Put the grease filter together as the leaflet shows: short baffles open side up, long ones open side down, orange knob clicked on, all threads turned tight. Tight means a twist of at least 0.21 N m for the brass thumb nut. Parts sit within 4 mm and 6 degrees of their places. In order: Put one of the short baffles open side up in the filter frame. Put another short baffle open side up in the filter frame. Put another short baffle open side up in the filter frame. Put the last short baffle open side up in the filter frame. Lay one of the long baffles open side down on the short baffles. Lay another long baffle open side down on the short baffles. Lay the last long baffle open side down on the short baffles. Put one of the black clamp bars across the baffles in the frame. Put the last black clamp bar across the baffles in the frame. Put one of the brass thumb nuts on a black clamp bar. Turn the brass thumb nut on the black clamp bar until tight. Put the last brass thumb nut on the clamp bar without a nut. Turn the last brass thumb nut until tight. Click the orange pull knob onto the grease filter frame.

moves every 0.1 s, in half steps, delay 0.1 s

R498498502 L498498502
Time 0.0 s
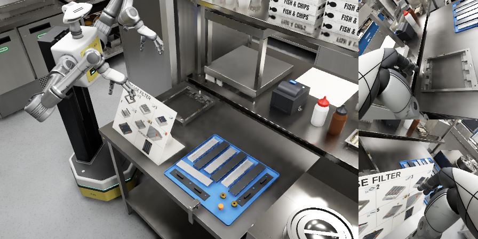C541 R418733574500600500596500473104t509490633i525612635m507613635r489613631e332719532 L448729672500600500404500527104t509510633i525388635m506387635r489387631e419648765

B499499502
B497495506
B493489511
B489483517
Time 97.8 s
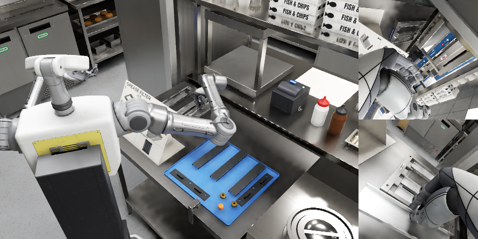C541 R516782606500600499429501570000t517543634i526556635m506558634r489546560e535735500 L372716621577437511439422487050t513483634i526416635m507416635r489456571e304747524

R464494591t499512496
R468494580t499512496i498493498
R472496563t499512496
R479496545t499512496
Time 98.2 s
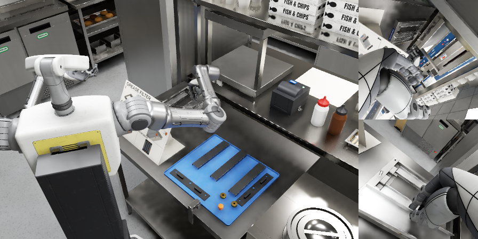C541 R510781625499600499429500570000t517543634i525556636m506557634r489546560e526735521 L372716621577437511439422487050t513483634i526416635m507416635r489456571e304747524

R487498523t499512496m500495498
R493498506t499512496
Rt499512496
R499496496t499513496
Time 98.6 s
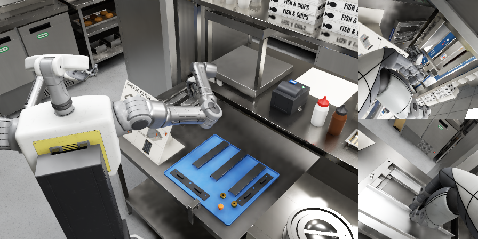C541 R507781630500600499429500570000t517543634i525556636m506557634r489546560e522735528 L372716621577437511439422487050t513483634i526416635m507416635r489456571e303748524

Rt499513495
Rt499513495e513472505
Rt499513495e530442506
Rt499512496e530430508
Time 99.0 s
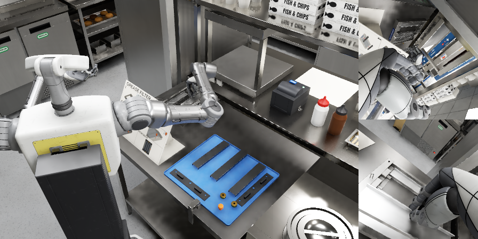C541 R507781631500600499429500570000t517543634i525556636m506557634r489546560e524732527 L372716621577437511439422487050t513483634i526416635m507416635r489456571e303747524

Rt499512496e525430511
Rt499512496e517434515
Rt499513496e512436516
Rt499513495e506434521
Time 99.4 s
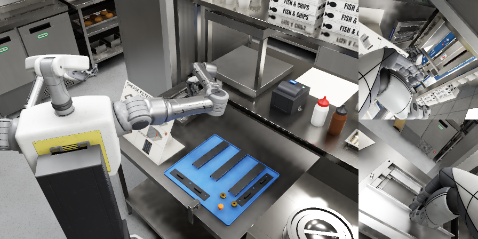C541 R507781630500600499429500570000t517543634i525556636m506557634r489546560e530717528 L372716621577437511439422487050t513483634i526416635m507416635r489456571e303748524

Rt499512495e501442522
Rt498512495e496450521
Rt498512496e493454524
Rt498512496e489454527
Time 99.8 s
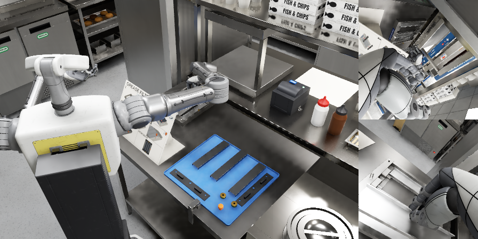C541 R508781630500600500429500570000t517543634i525556636m506557634r489546560e532703531 L372716621577437511439422487050t513483634i526416635m507416635r489456571e303747524

Rt498512496e488462523
Rt498513495
Rt498513495
Rt498513495
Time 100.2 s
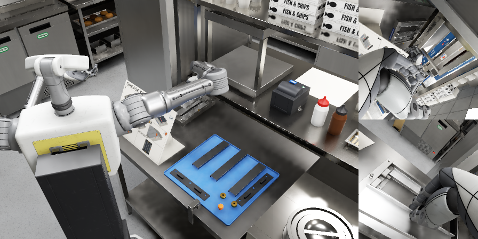C541 R507781630500600500429500570000t517543634i525556636m506557634r489546560e531695534 L372716621577437511439422487050t513483634i526416635m507416635r489456571e303748524

Rt498512496
Rt498512496
R493500504t498512496
R474510522498500498500t498513495e474520534
R453520540497500496500t498513495e458528554
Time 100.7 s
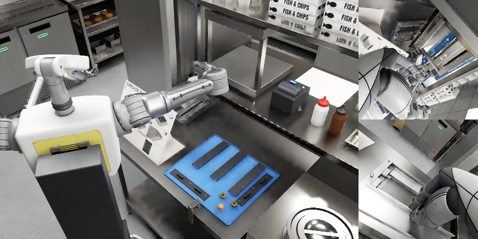C541 R507781631500600500429500570000t517543634i525556636m506557634r489546560e531695535 L372716621577437511439422487050t513483634i526416635m507416635r489456571e303747524

R439526558497502495500t498513495e443538567
R434530563497502495500t498512496e431546572
R437532558497502495500t497512496e426544567
R447528548497502496500t497512496e427540560
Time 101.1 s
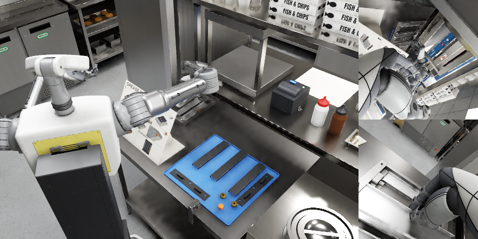C541 R496787642502600496430504571000t517543634i525556636m506557634r489546560e520702547 L372717621577437511439422487050t513483634i526416635m507416635r489456571e303748524

R458526535t497513495
R472522522t497513495
R485510507502502498500t497512495
R496500499t497512496
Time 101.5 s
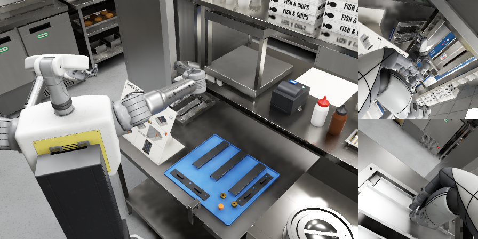C541 R487794651503600494430506571000t517543634i525556636m506557634r489546560e508709556 L372716621577437511439422487050t513483634i526416635m507416635r489456571e303748524

Rt497512496
Rt497512496
R497498496t497513495i499493497
R500508498500498502500t497512495
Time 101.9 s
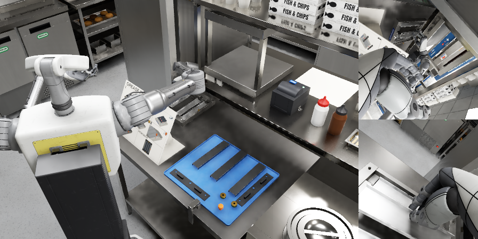C541 R487795652504600495431507572000t517543634i525556636m506557634r489546560e508709556 L372716621577437511439422487050t513483634i526416635m507416635r489456571e303748524

R502518498501498504500t497513495
R501522496t497512496
R499520496t497513496i498494498
R497516495502500500500t497513496
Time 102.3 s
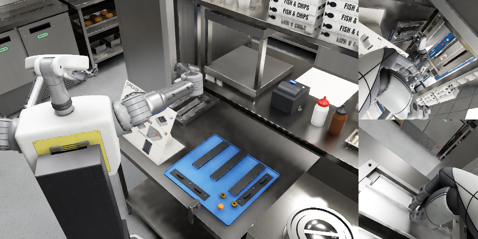C541 R487798652502600495430505571000t517542634i526556635m506557634r489546560e506713557 L372716621577437511439422487050t513483634i526416635m507416635r489456571e303748524

R497514495t497513496
R497516496t497512495i498493497
R497516496t497512495
R499516496t497512495
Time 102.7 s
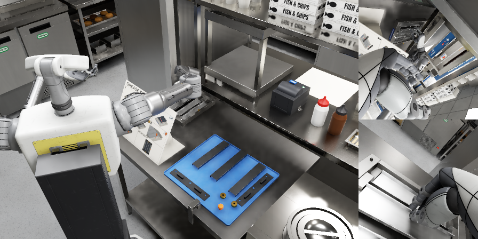C541 R487803652502600496430504571000t517543634i526556636m506557634r489546560e503716558 L372716621577437511439422487050t513483634i526416635m507416635r489456571e303748524

R499514496t497512496
R497506495t497512496
Rt497513496m500498499
Rt497513495
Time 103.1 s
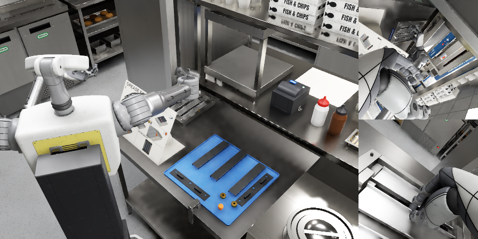C541 R487806652502600496430504571000t517542634i526556635m506556633r489546560e501718558 L372716621577437511439422487050t513483634i526416635m507416635r489456571e303748524

Rt497513495
Rt499495500i500500501m499500500
Rt499496499m500500501
Ri500500499
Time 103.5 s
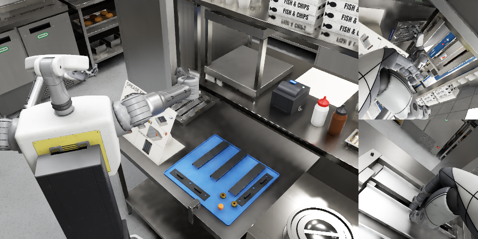C541 R487806652502600496430504571000t517541634i526556636m506556633r489546560e501718558 L372716621577437511439422487050t513483634i526416635m507416635r489456571e304748524

Rt499495499m500501500
Rt499496500i500500499m500501500
Rt500498501i501502500
Ri501503500
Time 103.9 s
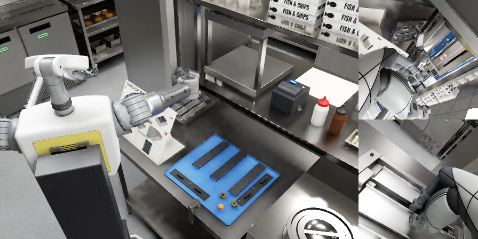C541 R487806652502600496430504571003t516535633i525554635m506554632r489546560e501718558 L372716621577437511439422487050t513483634i526416635m507416635r489456571e303748524

hold
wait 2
R502466491i500502501m500501501
R507434484i500501500m500501500e540454485
R519416465502502502500t500499500e567436469
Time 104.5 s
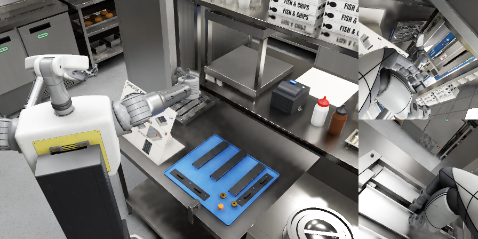C541 R487804652502600496430505571003t516535634i525554636m506555633r489546560e503717557 L372717621577437511439422487050t513483634i526416635m507416635r489456571e303748524

R532418446t500497500i500505500m500505501r500498504
R546436427500504502500t499494500i500512500m500511502r500497507
R554460417t499491500i500516500m501514502r500497507
R556478408500504502500t498490500i500515500m501514501r500499506
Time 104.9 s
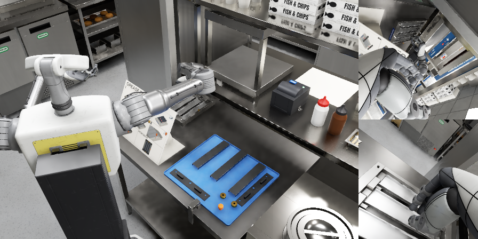C541 R494789642502600497431503573012t516532634i525559636m506561634r489544564e521702546 L372716621577437511439422487050t513483634i526416635m507416635r489456571e303747524

R553486403500506502500t498489500i500513500m501512501r500500504e557450429
R544486399500508500500t498489500i500511500m500511500r500501503e547442433
R531486395498508500500i500509500m500509500e537440435
R518484392498510500500r500500501
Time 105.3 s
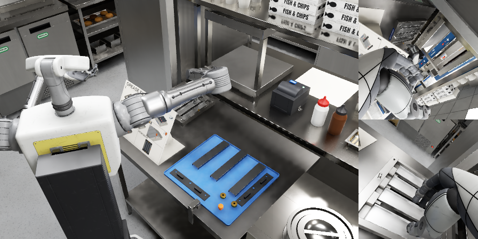C541 R505785622501600498435502576042t513519634i525577635m507577635r489543570e534690530 L372716621577437511439422487050t513483634i526416635m507416635r489456571e303748524

R509486388500512500500t500499500
R507488388500510500500t500502500
R507492388500508502500
R514498391t500503500
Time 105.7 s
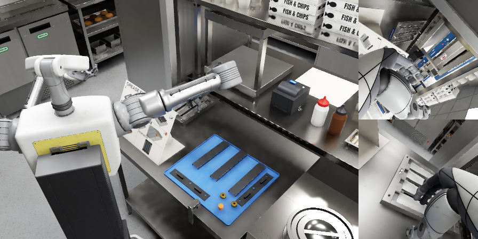C541 R509782599502600498441502581051t513516634i525583636m507583635r489543571e540675514 L372716621577437511439422487050t513483634i526416635m507416635r489456571e303748524

R517502394
R515504417500498500500
R513504446
R509506455498496500500
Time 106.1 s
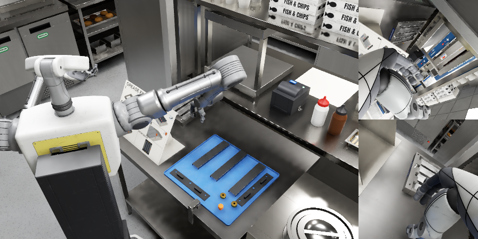C541 R513782578501600499442501581048t513518634i525583636m507583635r489543571e541664504 L372716621577437511439422487050t513483634i526416635m507416635r489456571e304747524

R505504456
R508504451498496502500
R522506430500494502500
R534510407500490500500
